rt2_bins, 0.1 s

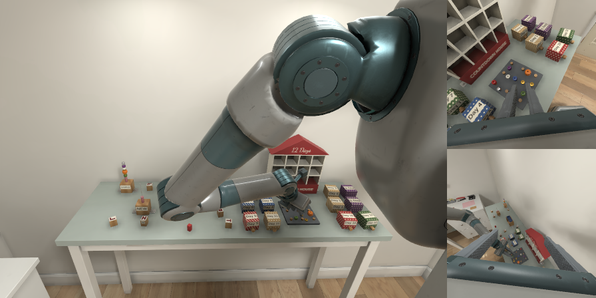R 542 -33 598, 23 72 -65, 91 -40 -13, 128. L 486 93 60, 48 -40 -78, -63 -77 0, 24. Base. Camera -265 318 662, 90 11 -43, 13 -99 4

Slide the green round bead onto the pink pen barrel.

0 128 128 128 128 128 128 0 128 128 128 128 128 128 208 128 128 128
